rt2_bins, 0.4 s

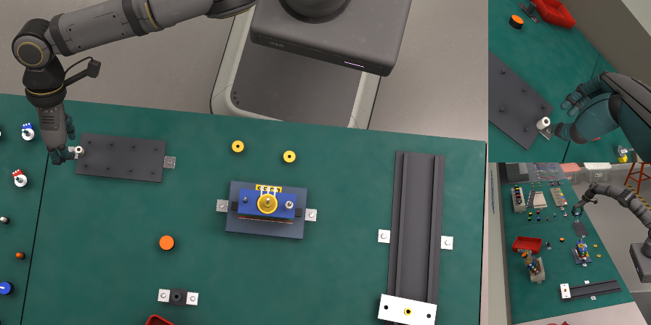R 495 -341 56, 6 8 -99, 98 18 7, 21, tips 12 23 105, 18 56 106, 3 55 105. Base. Camera 703 50 1344, -20 -6 -98, -27 96 -1

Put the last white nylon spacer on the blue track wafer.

0 128 127 127 128 128 128 190 128 128 128 128 128 128 128 128 128 128 128 128
